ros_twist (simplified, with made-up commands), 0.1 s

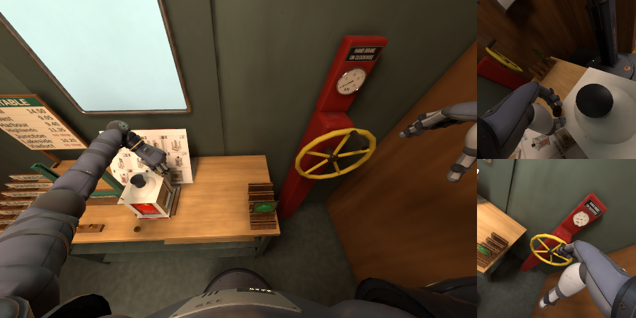R 330 -400 532, 0 0 -100, 100 0 0, 96, tips 15 -12 123, 21 106 124, 4 106 125, -13 107 122, -28 104 102. L 553 325 196, 0 0 -100, 38 93 0, 20, tips 17 -29 124, 24 -65 125, 6 -64 125, -10 -40 58, -22 -40 52. Base. Camera 128 -3 770, 65 -3 -76, -5 -100 0

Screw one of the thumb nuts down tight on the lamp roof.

right_twist: {linear: {x: 0.000, y: 0.000, z: 0.000}, angular: {x: 0.00, y: 0.00, z: 0.00}}
right_gripper: {position: 0.096}
right_thumb: {thumb_x: 0.000, thumb_y: 0.000, thumb_z: 0.000}
right_index: {index_x: 0.000, index_y: 0.000, index_z: 0.000}
right_middle: {middle_x: 0.000, middle_y: 0.000, middle_z: 0.000}
right_ring: {ring_x: 0.000, ring_y: 0.000, ring_z: 0.000}
right_little: {little_x: 0.000, little_y: 0.000, little_z: 0.000}
left_twist: {linear: {x: -0.003, y: 0.006, z: -0.003}, angular: {x: 0.06, y: -0.07, z: 2.01}}
left_gripper: {position: 0.024}
left_thumb: {thumb_x: 0.000, thumb_y: 0.000, thumb_z: 0.000}
left_index: {index_x: 0.002, index_y: -0.015, index_z: 0.001}
left_middle: {middle_x: 0.000, middle_y: -0.012, middle_z: 0.001}
left_ring: {ring_x: 0.000, ring_y: 0.000, ring_z: 0.000}
left_little: {little_x: 0.000, little_y: 0.000, little_z: 0.000}
cmd_vel: {linear: {x: 0.000, y: 0.000}, angular: {z: 0.00}}
